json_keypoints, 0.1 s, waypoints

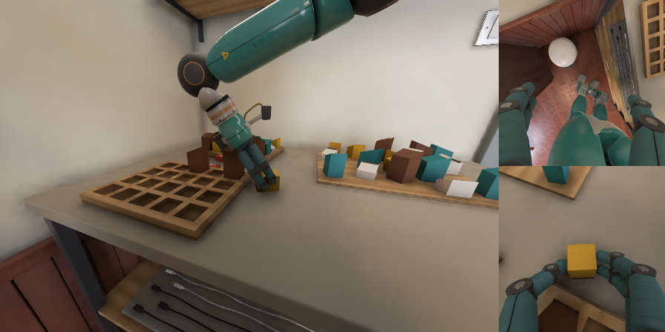R 480 -223 833, -19 -50 -84, -94 34 1, 39, tips 0 -28 145, 12 27 147, -12 27 147. L 300 220 1074, 1 0 -100, 38 -93 0, 126, tips 0 75 145, 12 -74 147, -12 -74 147. Base. Head -26 20. Camera 183 -41 981, 85 -41 -34, -44 -90 0
{"right": {"points": [502.7, -162.9, 933.8, 507.7, -233.1, 832.3, 452.6, -213.1, 832.7], "thumb": [0.0, -28.5, 145.5], "index": [11.5, 27.4, 146.6], "middle": [-11.5, 27.1, 146.6]}, "left": {"points": [298.7, 219.7, 1193.5, 327.4, 152.4, 1073.6, 272.2, 287.6, 1073.4], "thumb": [0.0, 75.1, 145.4], "index": [11.5, -74.0, 146.6], "middle": [-11.5, -74.0, 146.6]}, "base": [0.0, 0.0, 0.000], "head": [-0.451, 0.348]}

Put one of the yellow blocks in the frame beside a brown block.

{"right": {"points": [502.7, -162.9, 933.9, 499.0, -230.0, 832.4, 461.2, -216.3, 832.7], "thumb": [0.0, -18.9, 143.3], "index": [11.5, 20.1, 145.3], "middle": [-11.5, 19.9, 145.4]}, "left": {"points": [299.5, 220.0, 1193.7, 327.1, 152.2, 1073.8, 272.9, 287.9, 1073.6]}, "base": [0.4, 0.4, 0.000], "head": [-0.451, 0.345]}
